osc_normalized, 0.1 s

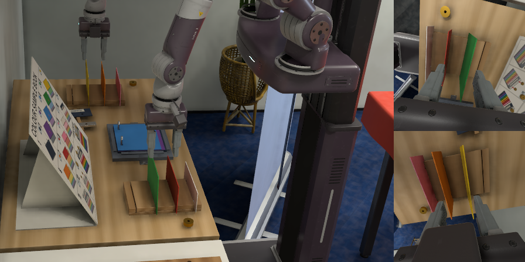R 559 -314 147, 1 0 -100, 100 -1 1, 50. L 435 308 159, 0 0 -100, 100 1 0, 50. Base. Camera 710 1667 996, -22 -84 -49, -97 21 9

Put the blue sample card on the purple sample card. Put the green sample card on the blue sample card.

[0.003, 0.001, -0.002, 0.000, 0.000, 0.000, -0.06, 0.004, 0.001, -0.002, 0.000, 0.000, 0.000, -0.07, -0.003, 0.000, 0.000]
